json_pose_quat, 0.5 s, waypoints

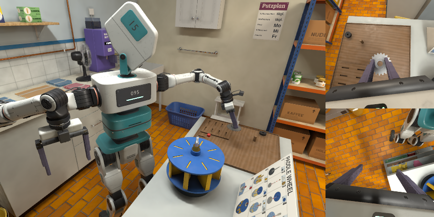R 328 -383 260, 0 0 -100, 0 100 0, 128. L 432 537 177, 32 28 -90, 64 -77 -1, 37. Base. Camera 974 -443 768, -72 54 -44, 59 80 3
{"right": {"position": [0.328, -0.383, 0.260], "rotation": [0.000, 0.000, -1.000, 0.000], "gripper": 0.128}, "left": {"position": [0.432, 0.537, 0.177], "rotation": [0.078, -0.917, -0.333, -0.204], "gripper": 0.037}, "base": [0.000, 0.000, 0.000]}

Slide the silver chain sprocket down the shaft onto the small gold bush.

{"left": {"position": [0.460, 0.360, 0.257], "rotation": [0.038, -0.962, -0.166, -0.214], "gripper": 0.000}}
